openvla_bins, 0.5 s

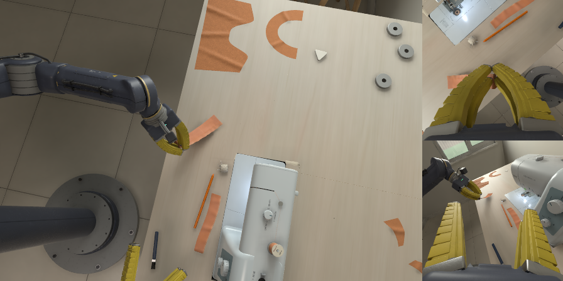R -128 290 751, 43 -79 44, 78 57 26, 110. L -93 24 936, 39 60 69, -75 65 -14, 1. Camera 1014, 0 -23 -97

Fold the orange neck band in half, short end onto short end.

128 128 128 128 128 128 255 127 129 127 128 128 128 0
